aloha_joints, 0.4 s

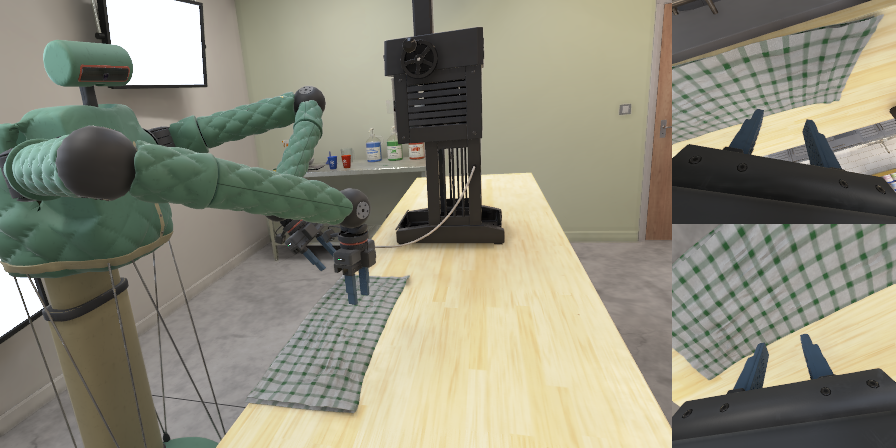R joints 97 35 -114 91 -85 69 -107, 850 -171 1063, 0 0 -100, 32 95 0, 44. L joints 104 26 -127 122 45 -70 82, 710 46 1070, 60 7 -80, 38 85 35, 53. Torso joints 861. Camera 1091 -1111 1499, -28 93 -26, 96 26 -10
[1.821, 0.460, -2.213, 2.132, 0.787, -1.221, 1.423, 0.48, 1.691, 0.616, -1.995, 1.595, -1.484, 1.209, -1.874, 0.40, 0.861]

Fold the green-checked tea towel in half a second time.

[1.702, 0.323, -2.255, 2.240, 0.384, -1.540, 1.209, 0.51, 1.674, 0.570, -1.986, 1.579, -1.487, 1.204, -1.994, 0.40, 0.860]
